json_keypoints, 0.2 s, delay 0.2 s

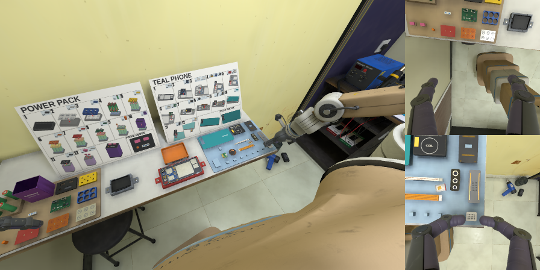R 304 -540 32, 34 -5 -94, -14 -99 0, 22, tips 0 -20 130, 0 19 131. L 329 307 236, 0 0 -100, 0 -100 0, 126, tips 0 75 146, 0 -74 147. Base. Head -30 50. Camera 84 -41 619, 56 -33 -77, -51 -86 0
{"right": {"points": [263.4, -534.4, 145.0, 307.0, -519.2, 32.3, 300.9, -561.0, 32.2], "thumb": [0.0, -19.7, 129.9], "index": [0.0, 19.2, 130.8]}, "left": {"points": [328.9, 306.6, 355.8, 328.6, 233.6, 235.7, 328.6, 379.7, 235.8], "thumb": [0.0, 74.6, 146.0], "index": [0.0, -74.0, 146.6]}, "base": [0.0, 0.0, 0.000], "head": [-0.531, 0.868]}

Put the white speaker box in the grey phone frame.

{"right": {"points": [264.6, -532.2, 139.5, 308.2, -517.0, 26.7, 302.1, -558.9, 26.6], "thumb": [0.0, -19.4, 129.9], "index": [0.0, 18.6, 130.7]}, "left": {"points": [329.0, 306.8, 355.7, 328.7, 233.6, 235.8, 328.6, 379.7, 235.7]}}
